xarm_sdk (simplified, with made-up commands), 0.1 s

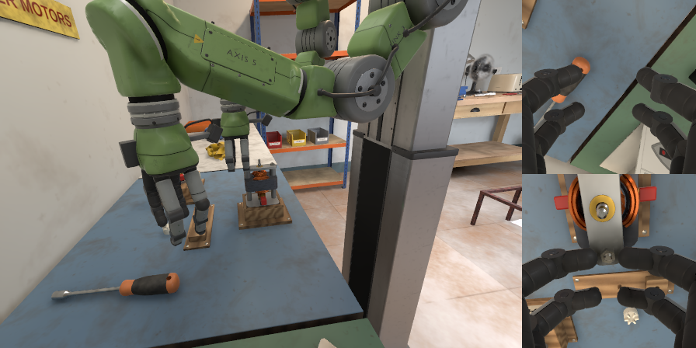R 315 14 961, -1 1 -100, 5 100 0, 14, tips 18 -16 130, 18 15 130, -18 14 130, -18 -14 130. L 412 274 980, 0 -1 -100, -54 84 0, 45, tips 18 30 146, 18 -31 147, -18 -30 146, -18 30 147. Base. Camera 311 593 1174, -8 -93 -37, -99 11 -6
right.set_servo_cartesian([314.7, 14.4, 960.9, 179.7, -0.4, 177.1])
right.set_gripper_position(97)
right.move_thumb(18.4, -15.6, 130.2)
right.move_index(18.4, 14.7, 130.2)
right.move_middle(-18.4, 14.2, 130.0)
right.move_ring(-18.4, -14.4, 130.0)
left.set_servo_cartesian([411.7, 273.5, 980.5, -179.8, -0.1, -147.1])
left.set_gripper_position(301)
left.move_thumb(18.0, 30.1, 146.3)
left.move_index(18.4, -30.6, 146.9)
left.move_middle(-18.4, -30.1, 146.5)
left.move_ring(-18.4, 30.1, 146.5)
base.move(0.0, 0.0, 0.0)

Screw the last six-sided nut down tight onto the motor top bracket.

right.set_servo_cartesian([312.8, 22.8, 960.8, 179.9, -0.2, 206.6])
right.set_gripper_position(100)
right.move_thumb(18.4, -14.7, 130.1)
right.move_index(18.4, 15.2, 130.1)
right.move_middle(-18.4, 14.4, 129.7)
right.move_ring(-18.4, -14.2, 129.7)
left.set_servo_cartesian([411.5, 273.4, 980.6, -179.8, -0.1, -147.1])
left.set_gripper_position(300)
left.move_thumb(18.0, 29.3, 146.7)
left.move_index(18.4, -29.9, 146.8)
left.move_middle(-18.4, -29.4, 146.8)
left.move_ring(-18.4, 30.2, 146.5)
base.move(0.1, 0.0, 0.0)
